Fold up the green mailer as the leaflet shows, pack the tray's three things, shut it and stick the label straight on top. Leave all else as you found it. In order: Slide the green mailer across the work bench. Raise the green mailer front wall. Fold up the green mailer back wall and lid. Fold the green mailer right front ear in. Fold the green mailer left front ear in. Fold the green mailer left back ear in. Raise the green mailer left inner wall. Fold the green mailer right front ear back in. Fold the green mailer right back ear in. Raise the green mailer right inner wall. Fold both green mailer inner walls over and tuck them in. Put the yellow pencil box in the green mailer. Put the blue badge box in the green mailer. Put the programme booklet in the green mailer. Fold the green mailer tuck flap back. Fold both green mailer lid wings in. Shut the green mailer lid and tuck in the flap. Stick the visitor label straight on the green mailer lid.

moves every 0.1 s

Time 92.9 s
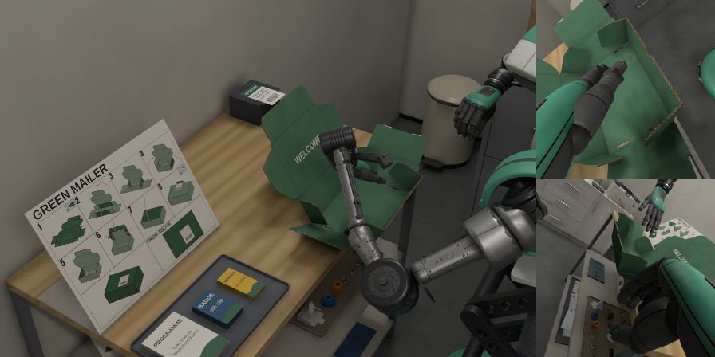C537 R632768648472591471435459436025t515527624i521567626m504568625r487568622l472570609e715745621 L543757562496599486452486413030t556397575i527357597m504347602r482356597l461380588e550738475

Lt519553533i496524521m500524517r502510510l502502502
Lt494580545i495533523m500535519r504524519l506507507
Lt448591537m500531514r504527518l508508508
Lt447567519i498516508m500521508l508510508
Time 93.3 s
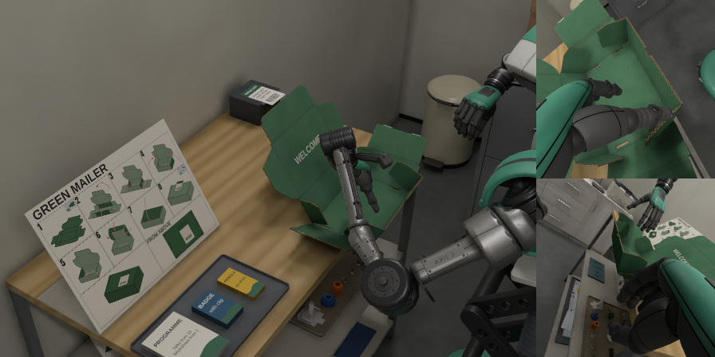C537 R632768648472591471435459436026t515527624i521567625m504568625r487568622l472570609e715745621 L543757562496599486452486413064t569458614i522384619m504376621r485372612l465386595e550738475

Lt458538503m500513503r502516506l505508506
Lt483516497r501510503l503505504
Lt491501499i500502501m500505500r500507502l502503502
R489496501498499501500 L495501491505500497500t496493500i500507501m500508500r500509501l501505503
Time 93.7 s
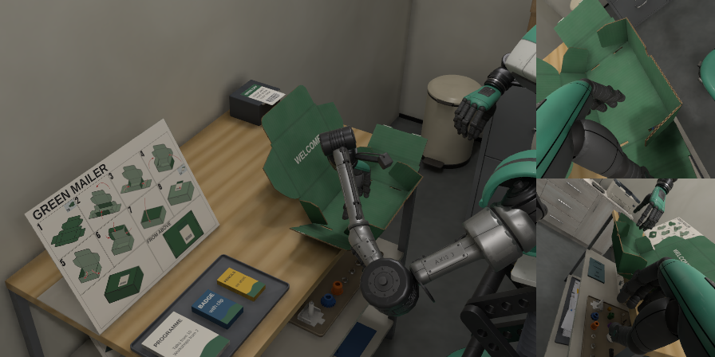C537 R632768648472591471435459436026t515527624i521567625m504568625r487568622l472570609e715745621 L543757562496599486452486413096t517511623i521394624m504393625r488393621l471396602e550738475

R474490502497496503500 L487503479513500493500t498487501i500512501m500512500r500513500l501509505
R464486502496494503500 L481505471517500491500t499488501i500512501m500512500r500512500
R462486501496494503500e476491527 L479505469518500490500i500512500m499512500r500512500l501509504
R462487501496495504500l500499500 L480505469519500490500i500512500m499512500r500513500l500510503
